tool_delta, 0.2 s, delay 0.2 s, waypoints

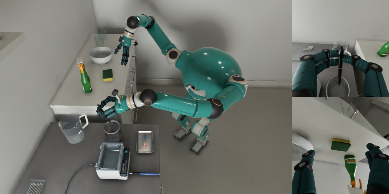R -173 642 1067, -41 89 -21, 46 0 -89, 126, tips 0 -75 146, 12 74 147, -12 74 147. L -212 607 571, -94 34 4, 4 -1 100, 4, tips 0 12 128, 12 -9 130, -12 -9 130. Camera 1570, 0 68 73, 100 0 0

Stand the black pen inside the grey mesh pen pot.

R500500500499501500500 L440490510500499499496t500490495i500509495m500507496
